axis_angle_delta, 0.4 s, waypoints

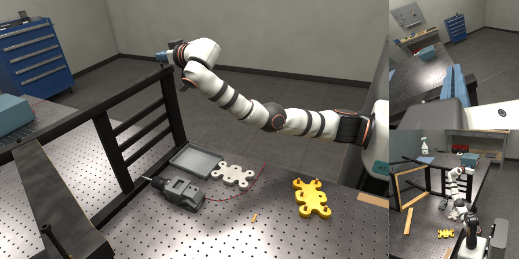R 258 -703 370, -28 -94 -20, -96 28 1, 3. Camera 876 -182 627, -68 -47 -56, -51 86 -10

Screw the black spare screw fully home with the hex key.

position: -0.1 0.0 -0.4; rotation: 0.07 -0.16 0.99 8.5; gripper: 0.0
